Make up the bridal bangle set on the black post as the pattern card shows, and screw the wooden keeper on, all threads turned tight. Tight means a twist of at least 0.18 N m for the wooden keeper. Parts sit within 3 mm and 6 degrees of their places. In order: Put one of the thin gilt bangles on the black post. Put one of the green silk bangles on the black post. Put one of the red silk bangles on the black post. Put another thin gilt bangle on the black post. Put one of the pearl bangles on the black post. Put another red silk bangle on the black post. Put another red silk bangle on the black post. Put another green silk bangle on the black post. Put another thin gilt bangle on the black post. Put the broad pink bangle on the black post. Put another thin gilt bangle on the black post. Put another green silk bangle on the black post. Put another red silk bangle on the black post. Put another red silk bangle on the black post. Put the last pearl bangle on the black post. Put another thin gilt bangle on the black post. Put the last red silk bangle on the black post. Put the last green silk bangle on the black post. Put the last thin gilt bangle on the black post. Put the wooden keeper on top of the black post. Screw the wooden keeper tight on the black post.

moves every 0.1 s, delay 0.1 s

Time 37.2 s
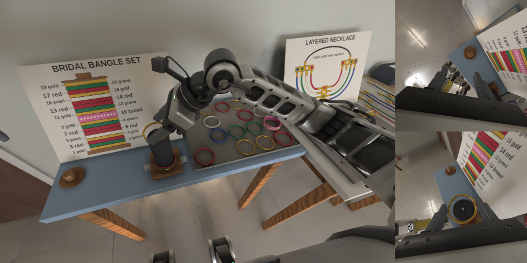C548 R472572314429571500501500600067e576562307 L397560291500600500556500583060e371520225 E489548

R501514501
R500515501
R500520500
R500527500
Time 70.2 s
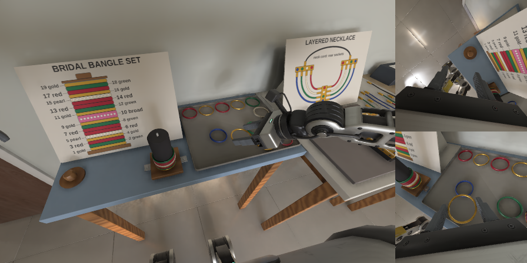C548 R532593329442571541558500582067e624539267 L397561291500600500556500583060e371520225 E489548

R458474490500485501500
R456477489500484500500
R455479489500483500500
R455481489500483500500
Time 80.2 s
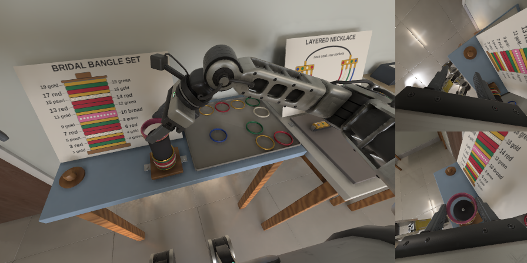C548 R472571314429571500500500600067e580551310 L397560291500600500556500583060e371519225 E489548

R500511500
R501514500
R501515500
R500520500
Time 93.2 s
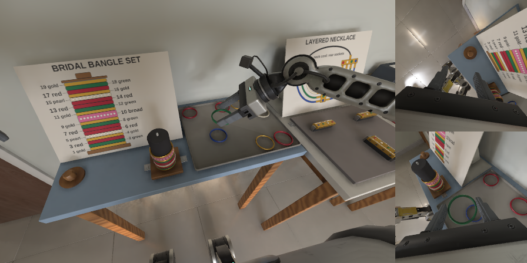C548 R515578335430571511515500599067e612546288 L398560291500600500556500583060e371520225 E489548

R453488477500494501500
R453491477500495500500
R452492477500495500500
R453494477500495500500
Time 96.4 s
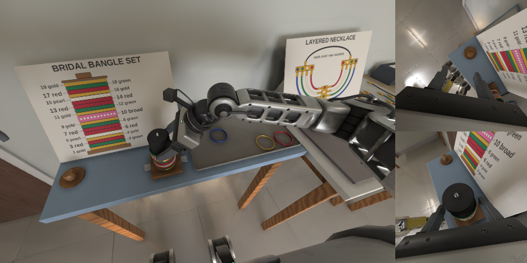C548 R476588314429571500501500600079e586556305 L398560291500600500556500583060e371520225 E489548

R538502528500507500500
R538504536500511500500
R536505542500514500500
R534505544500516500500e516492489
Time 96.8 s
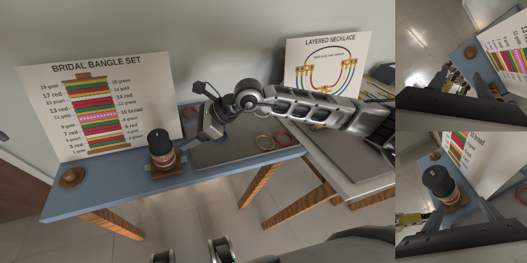C548 R492589325430571507510500599079e599553298 L397560291500600500556500583060e371520225 E489548

R532506545500517500500e513493491
R531507546500518500500e508496494
R529508547500518500500
R528508548501518500500
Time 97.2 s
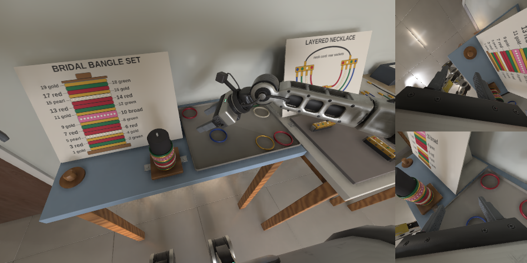C548 R506592345434571524535501594079e604551294 L397560291500600500556500583060e371520225 E489548

R527510549501517500500
R525511549500516500500
R524513548500514500500
R522515546500511499500
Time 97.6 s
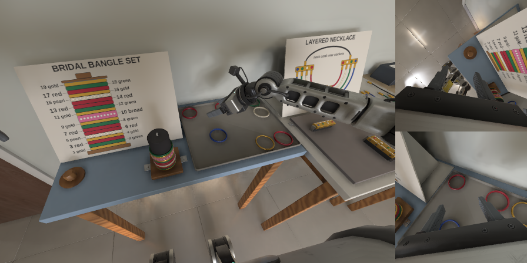C548 R518596366442571540557501582079e603552295 L397560291500600500556500583060e371520225 E489548

R518519541500507499500
R514520535501503500500
R509521525501501500500
R505519516
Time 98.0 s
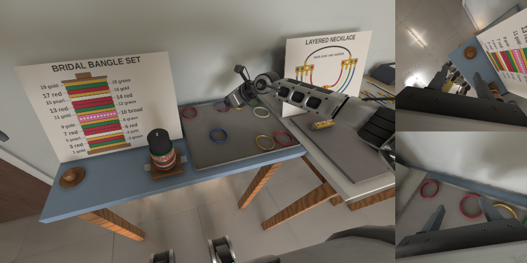C548 R526604384447571546566500575079e596556299 L397560291500600500556500583060e371520225 E489548

R502516507
R501511503
R500505501
hold
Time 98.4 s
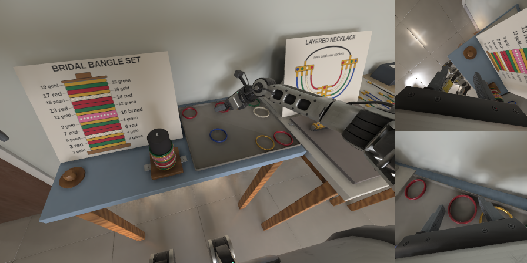C548 R528611388447571547566500575079e592559301 L398560291500600500556500583060e371520225 E489548

hold
R500500500500500500483
hold
hold
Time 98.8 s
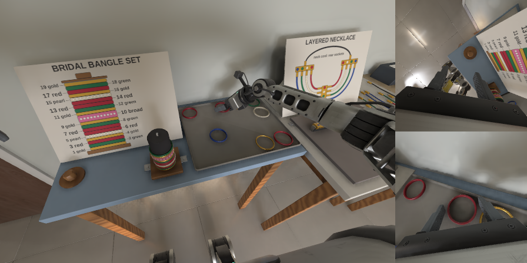C548 R528611388447571547566500575067e592559301 L397560291500600500556500583060e371520225 E489548

hold
R499499499
R499491498
R499481496
R495471489500498500500
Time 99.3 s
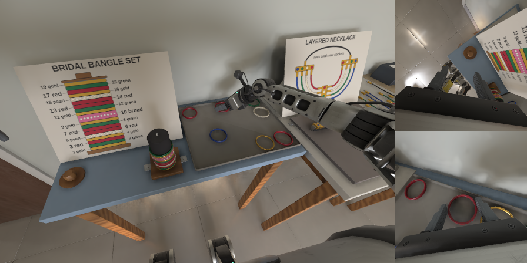C548 R527610388447571547566500575067e592558300 L397560291500600500556500583060e371520225 E489548

R490467480500496500500
R484467471500494500500
R480469465500491500500
R477472462499489500500e511486496
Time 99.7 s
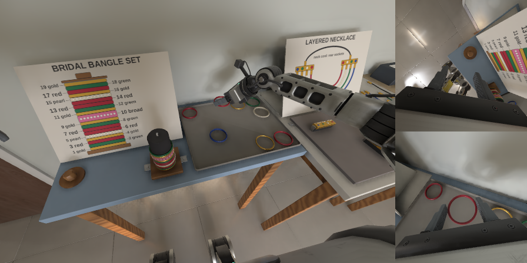C548 R523596380445570545563500578067e598553299 L397560291500600500556500583060e371520225 E489548

R475475460499487500500
R473478459499486500500
R471480458500486500500
R470481458500485500500
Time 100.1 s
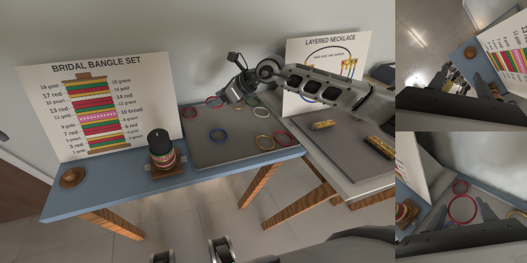C548 R513585363438571534548500588067e602548297 L397560291500600500556500583060e371520225 E489548

R470483458500485501500
R469485459499485501500
R468486459499485500500
R467487459500486500500
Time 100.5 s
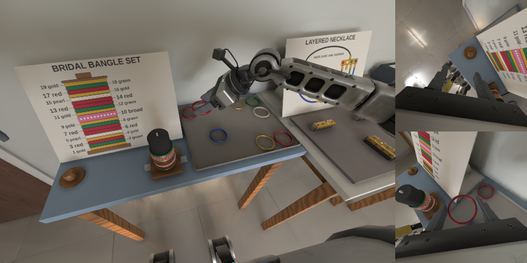C548 R500578345432571519527500596067e600547299 L398560291500600500556500583060e371520225 E489548

R467489460500487500500
R466491461500489500500
R465492463500490500500
R468495467500493500500
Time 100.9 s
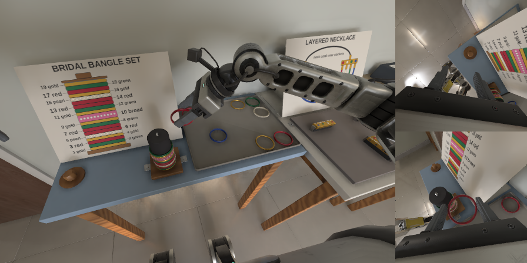C548 R485573327430571506508500600067e592547305 L397560291500600500556500583060e371520225 E489548

R472497474500495500500e478497512
R479499482e483497509
R486500489e488501505
R493501494
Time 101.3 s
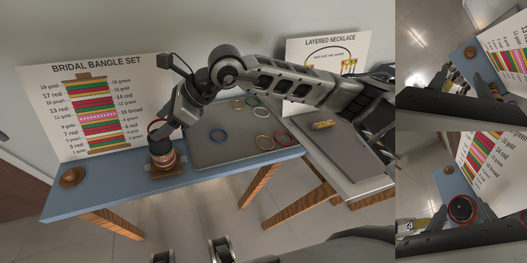C548 R473571316430571500500500600067e582547310 L397560291500600500556500583060e371520225 E489548

R498500498
hold
hold
hold
R500506500
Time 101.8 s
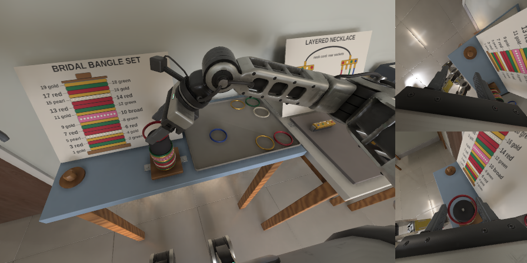C548 R471572314429571500500500600067e581548311 L397560291500600500556500583060e371520225 E489548

R500512500
R500514501
R500515501
R500519500
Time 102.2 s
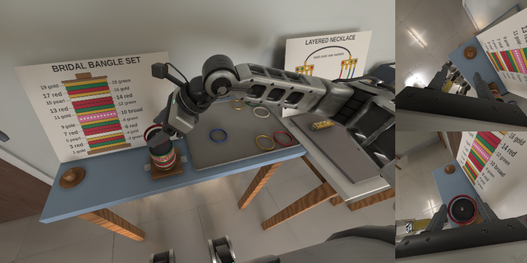C548 R471575314429571500500500600067e581550310 L397560291500600500556500583060e371520225 E489548

R501523500
R501521500
R500516500
R500509500
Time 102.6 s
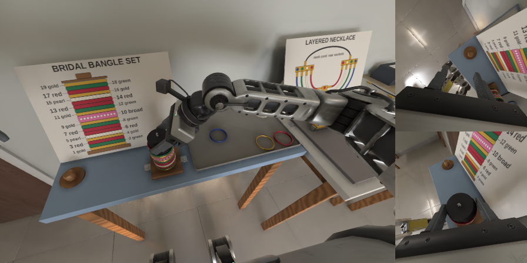C548 R471584314429571500500500600067e582554308 L397560291500600500556500583060e371520225 E489548

R500504500500500500512
R500501500
hold
hold
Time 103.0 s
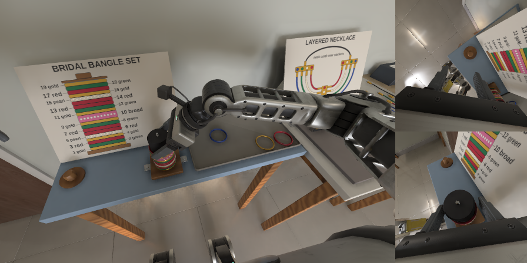C548 R471587314429571500500500600079e582555308 L397560291500600500556500583060e371520225 E489548

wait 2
R509500500
R520500502
R532500506500502500500
R538500512500503500500
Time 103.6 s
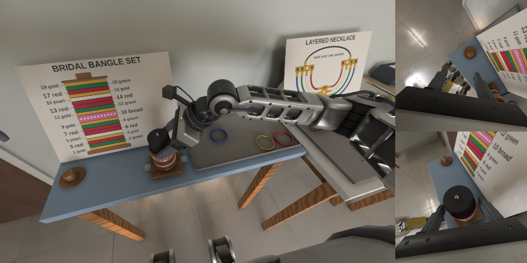C548 R476587315429571501500500600079e586555306 L398560291500600500556500583060e371520225 E489548

R539502523499506500500
R535503534499508500496
R525506543500510500500e513492493
R515507548500512500500e501497500
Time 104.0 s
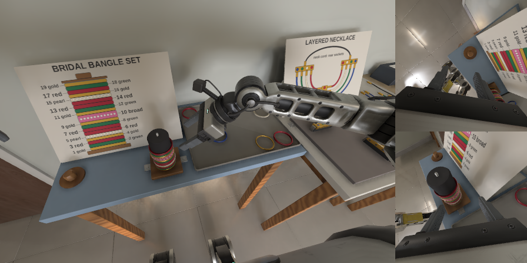C548 R491587324430571506509500600075e599552299 L397560291500600500556500583060e371520225 E489548

R506509551500513500500e491503506
R500511552500513500500e483505511
R495511552501513500500
R492513551501513500500
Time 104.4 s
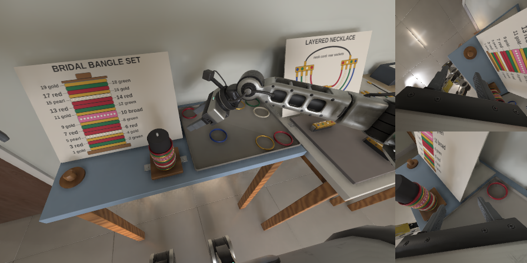C548 R495591346432571519527501596075e596552301 L397560291500600500556500583060e371520225 E489548

R490516549500511500500
R489519547500509500500
R490522541501506499500
R492524532501503499500
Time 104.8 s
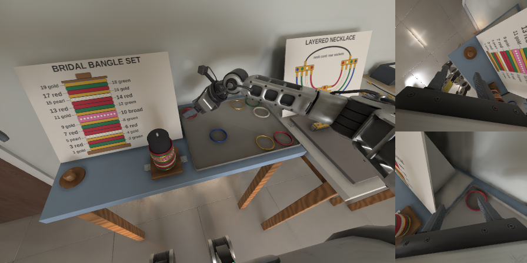C548 R492598367435571529542501591075e584556307 L397560291500600500556500583060e371520225 E489548

R495524521
R497522511
R499517505
R499511502
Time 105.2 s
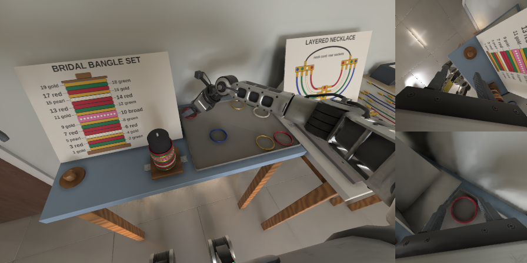C548 R489608377437571531544500590075e574560309 L398560291500600500556500583060e371520225 E489548

R500505500500501500500
hold
hold
hold
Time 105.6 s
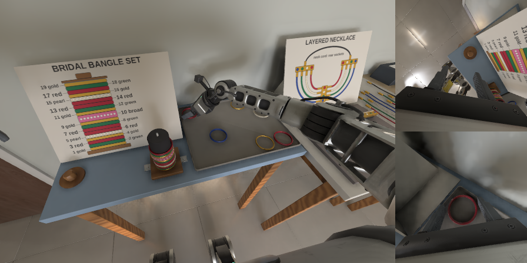C548 R489611377437571532545500589075e573561308 L397560291500600500556500583060e371520225 E489548

R501500500
R501500499500500500487
hold
hold
hold
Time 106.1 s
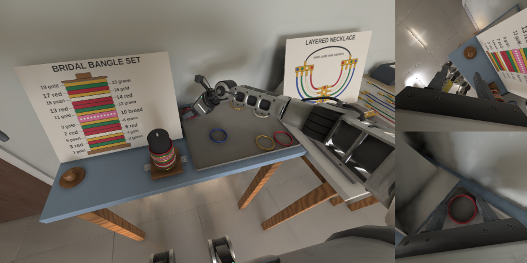C548 R490611377437571532545500589068e574561308 L397560291500600500556500583060e371520225 E489548

R501499500
R501490500
R500479499
R500467497
R500460493500499500500
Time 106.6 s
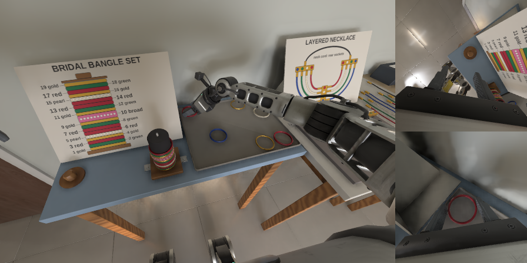C548 R490607377437571532545500589068e575559309 L397560291500600500556500583060e371520225 E489548

R500454488
R501452483
R501453478500499500500
R500456472499498500500
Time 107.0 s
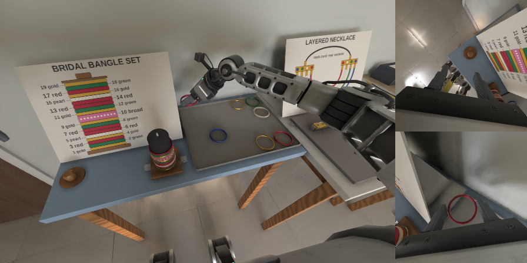C548 R490587372437571532544499590068e581551309 L397560291500600500556500583060e371520225 E489548

R498462466499498500500
R496468460
R493477454500498500500e513487496
R491485451
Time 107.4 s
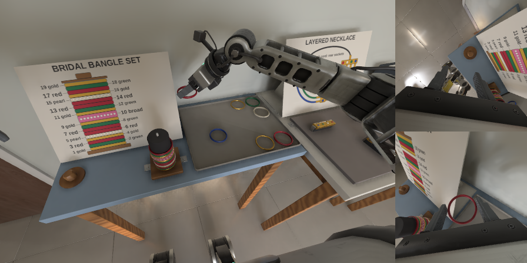C548 R489571358436571530543500590068e587544308 L397560291500600500556500583060e371520225 E489548

R487494450
R482500450499498500500
R478506452
R477509454
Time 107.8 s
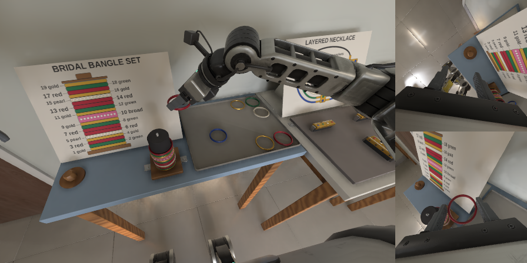C548 R484567336436571529541500591068e589542308 L397561291500600500556500583060e371520225 E489548

R478509460500499500500
R481507468
R485506477
R490504484
